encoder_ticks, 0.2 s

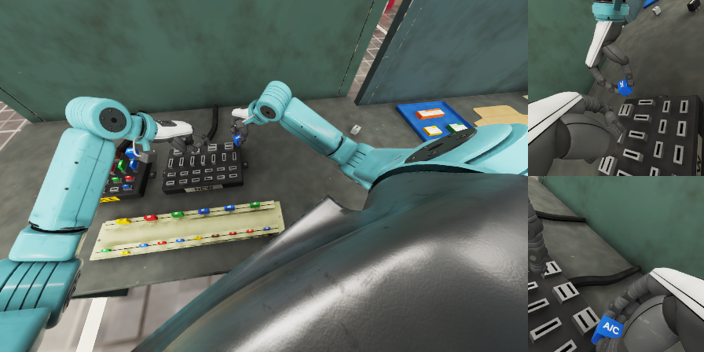R joints 26 36 -18 115 31 -79 42, 512 -236 91, 7 25 -96, 99 -12 4, 19, tips 14 28 124, 24 61 126, 7 62 125. L joints 60 2 -48 81 53 -80 -15, 504 -72 129, 0 0 -100, -35 94 0, 0, tips 33 -78 95, 29 -110 122, 6 -40 64. Torso joints 345. Base. Camera 111 -42 528, 43 -33 -84, -61 -80 0
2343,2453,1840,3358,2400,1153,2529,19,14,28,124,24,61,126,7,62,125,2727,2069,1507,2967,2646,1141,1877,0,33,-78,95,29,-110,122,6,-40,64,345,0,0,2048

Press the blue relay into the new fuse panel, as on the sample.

2374,2391,1806,3353,2278,1083,2634,4,17,48,119,22,49,123,6,55,122,2727,2069,1507,2967,2647,1141,1877,0,33,-78,95,29,-110,121,5,-40,64,345,0,0,2048
